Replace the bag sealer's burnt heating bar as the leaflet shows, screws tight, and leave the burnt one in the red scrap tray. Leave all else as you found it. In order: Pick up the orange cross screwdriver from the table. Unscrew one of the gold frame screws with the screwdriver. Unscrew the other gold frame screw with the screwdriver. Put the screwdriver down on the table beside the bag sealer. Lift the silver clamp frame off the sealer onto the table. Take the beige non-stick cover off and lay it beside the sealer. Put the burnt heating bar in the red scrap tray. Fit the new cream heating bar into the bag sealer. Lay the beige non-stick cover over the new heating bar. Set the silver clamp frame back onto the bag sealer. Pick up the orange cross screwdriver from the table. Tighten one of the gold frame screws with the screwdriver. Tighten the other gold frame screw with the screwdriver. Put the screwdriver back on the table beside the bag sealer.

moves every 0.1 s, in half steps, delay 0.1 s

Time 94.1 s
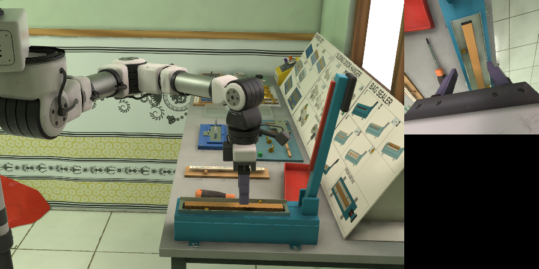C521 R524627491501600500496500400068e456575550

hold
R500500500
hold
hold
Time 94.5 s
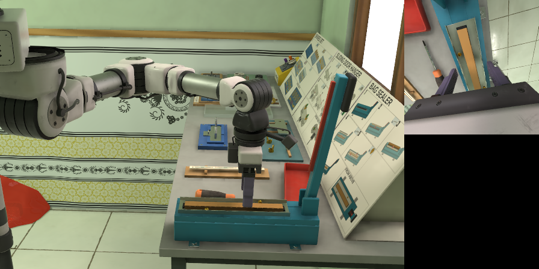C521 R525627490500600500496500400068e458575549

R484504502
R470506503500498500500
R464512503
R469516502
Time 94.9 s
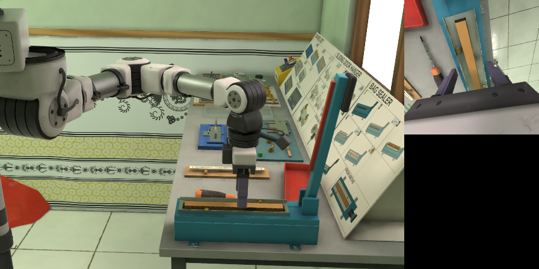C521 R520628490500600500497500400068e454575551

R478522501
R485524500
R492522500
R498518500
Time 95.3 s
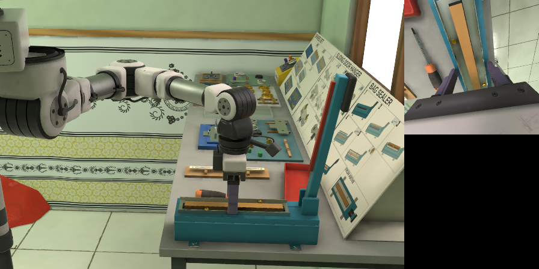C521 R517633490500600500497500400068e451577552

R500516500
R500514500
hold
R500512500
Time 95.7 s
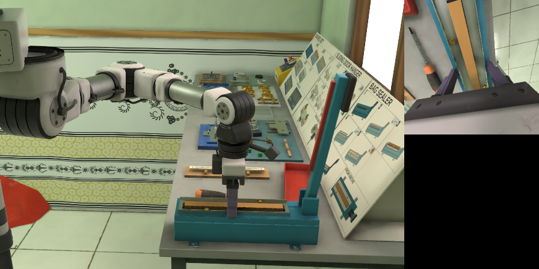C521 R517634490500600500497500400068e451578552

hold
hold
R500506500
R500502500498500500492
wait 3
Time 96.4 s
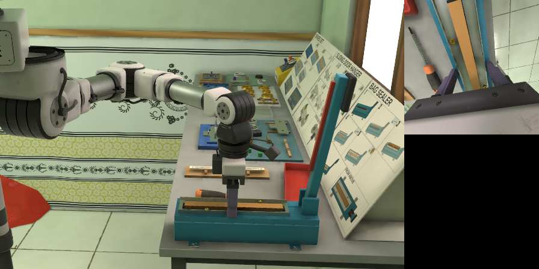C521 R517634491500600500497500400062e451578552

R500502498500500500492
hold
hold
hold
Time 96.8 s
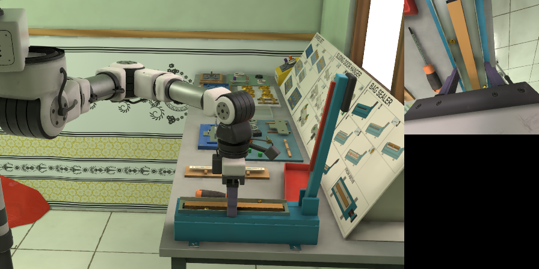C521 R517634490500600500497500400058e451578552

R500502500500500500492
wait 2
R500496500
R500488500
R500476500
R501470504
R501472518
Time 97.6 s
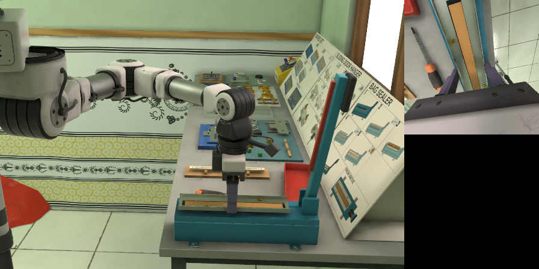C521 R517630490500600500497500400058e451576552

R502476541
R503482569e460498512
R503486594
R504492614
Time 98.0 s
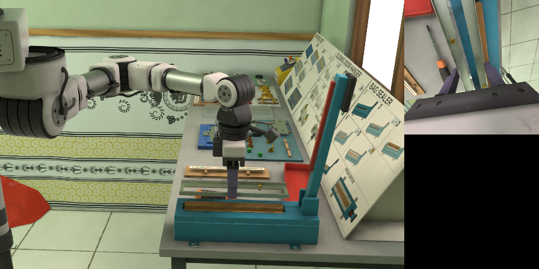C521 R517626503500600500497500400058e443575555

R505498625
R504500629
R503504627
R503512611
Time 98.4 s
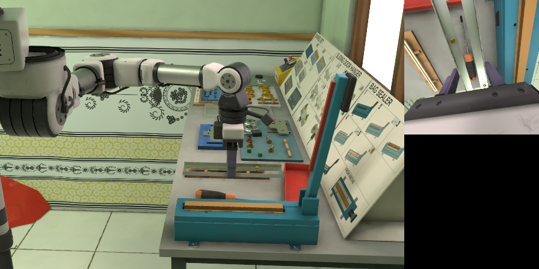C521 R518626529500600499497499400058e432574557

R502524590e476518502
R503540559502502500500e490524501
R501554537e496526499
R501562514e495532497
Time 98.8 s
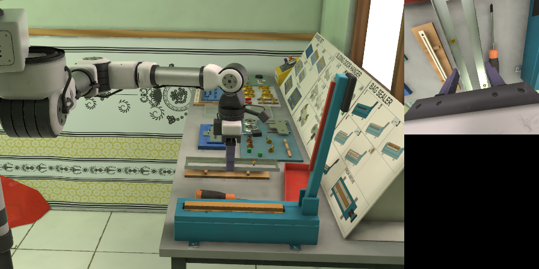C521 R518634542500600500496500400058e429578557

R499562504e499530496
R500560498
R500548500
R501534498
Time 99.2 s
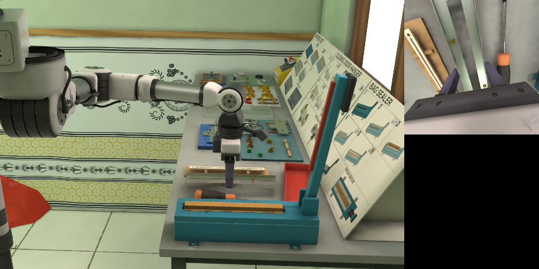C521 R518646543500600500496500400058e429584556

R500524498
R500516500
R500510500
hold
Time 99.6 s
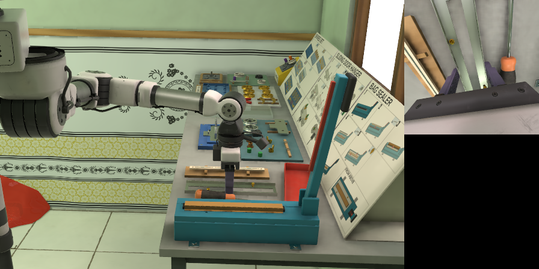C521 R518649543500600500496500400058e429585556

R500504500
hold
hold
R500504500500500500511
R500502500
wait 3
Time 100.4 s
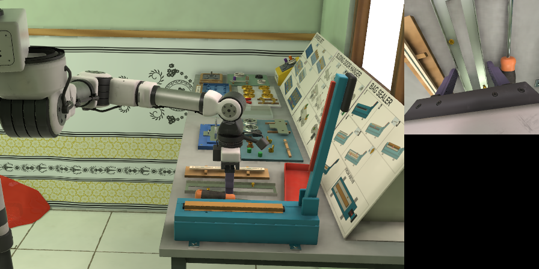C521 R518649543500600500496500400069e429585556

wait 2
R500492500
R500482500
R500472500
R500464500
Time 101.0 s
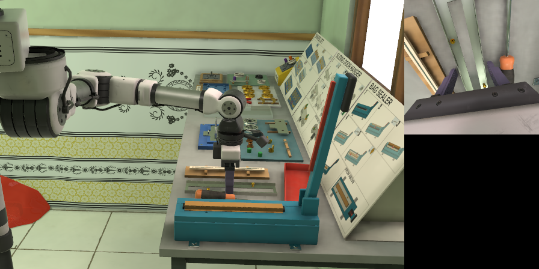C521 R518646543500600500496500400069e429584556

R501454496
R502446491500500500496
R503436481
R504432466500500500495
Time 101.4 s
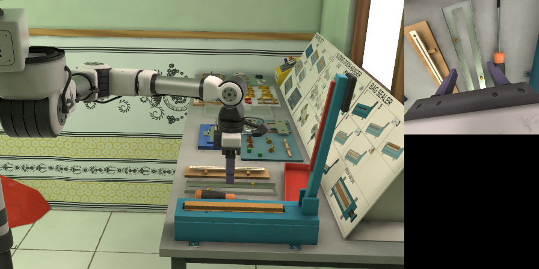C521 R518636541500600500496500400069e429578557

R508442442
R511456421500500500495e536488495
R513476398
R515490381498500500495
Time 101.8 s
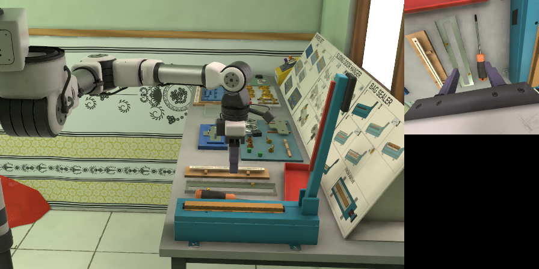C521 R521626526501600501497501400059e436575556

R517500372
R518500374500500502495
R515500387
R510500402500500500495
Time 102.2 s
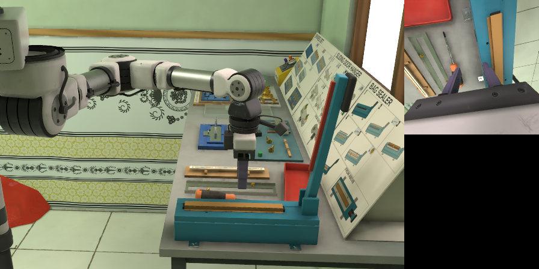C521 R524626501500600501497501400049e451574552

R509500428
R506500451498500500495
R504500476
R502500493498500500495
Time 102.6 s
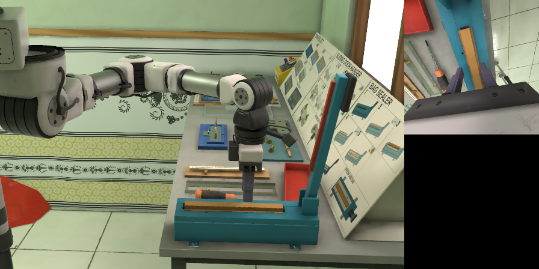C521 R526626490500600500497500400039e458574549

R500500500
R500500500500500500497
R500500500
hold
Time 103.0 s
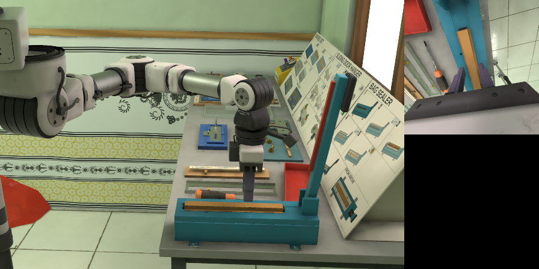C521 R526626490500600500497500400031e458574549

hold
R498510500
R498522500
R500528500
R500526500500500498500
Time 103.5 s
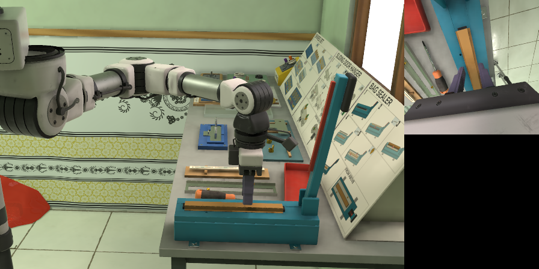C521 R526629490500600500497500400031e458575549

R500522500
R500516500
R500510500
R500508500500500500495
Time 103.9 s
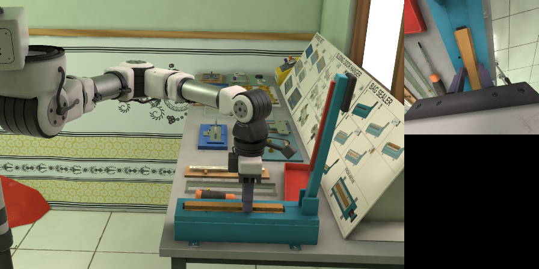C521 R526633490500600500497500400031e457577549

hold
hold
hold
R500500500500500500495
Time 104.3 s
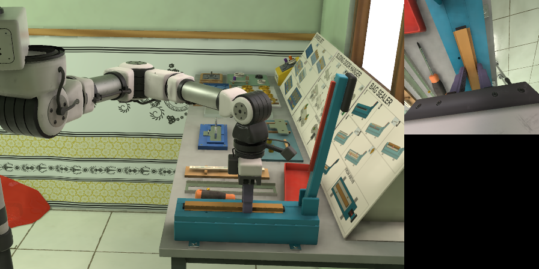C521 R526634490500600500497500400026e457577549

hold
R500500500500500500495
hold
hold
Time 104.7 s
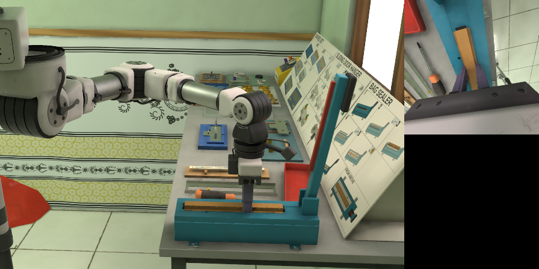C521 R526634490500600500497500400020e457577549

hold
R500494500500500500495
R500488500e502500500
R500478500e502498500
R499474504
R501472518
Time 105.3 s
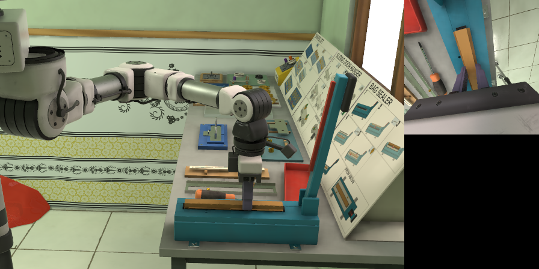C521 R526630490500600500497500400020e457577549

R501478535
R504484557
R505494571
R504510573
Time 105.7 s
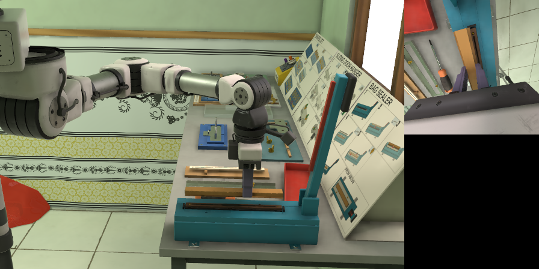C521 R526626499500600500497500400020e452575552

R502528565
R501546545
R502556524
R500562508
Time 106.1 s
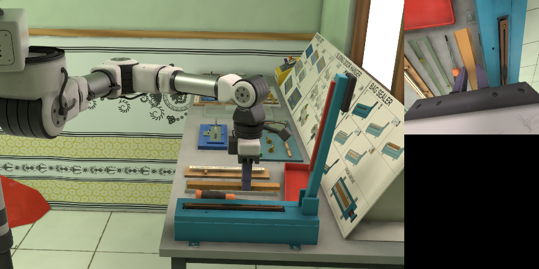C521 R526633510500600499497499400020e447578553

R500560502
R500552500
R500542500
R500532500
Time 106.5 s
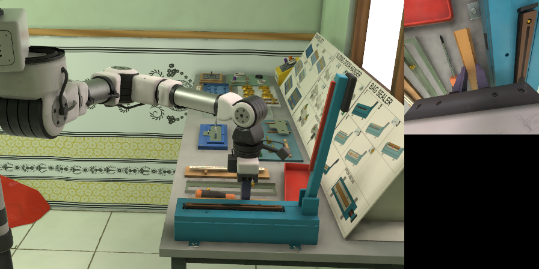C521 R526644511500600500497500400020e447583553

R500522500
R500516500e500514498
R500510500
R500506500
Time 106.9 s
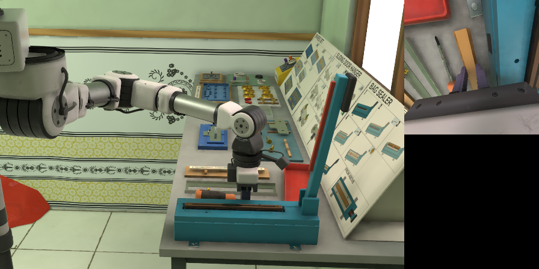C521 R526649511500600500497500400020e446586553

hold
hold
R500502500500500500511
R500500500
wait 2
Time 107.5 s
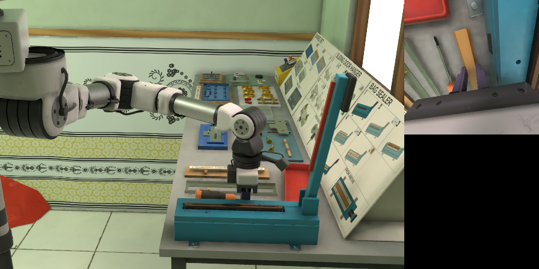C521 R526649511500600500497500400029e446586552

hold
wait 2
R500492500
R500482500
R500472500
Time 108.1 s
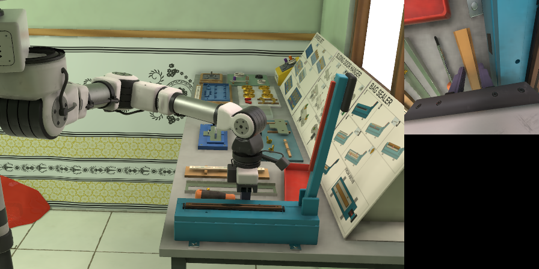C521 R526648511500600500497500400031e446585553

R500466498
R500456498
R499450494
R499444486
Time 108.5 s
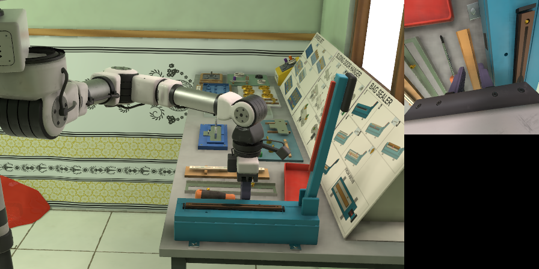C521 R526639510500600500497500400031e447580553

R498440476500500500495
R496444460
R495452446
R494468435
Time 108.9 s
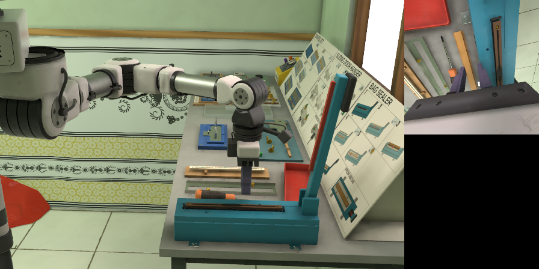C521 R525628502501600500497500400026e450575552

R494482435e534496487
R492492444e532506486
R496498458e524502490
R498500476e516498492
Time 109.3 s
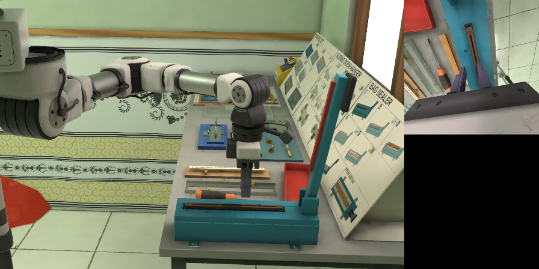C521 R524625491501600500497500400026e456574550

hold
hold
hold
hold
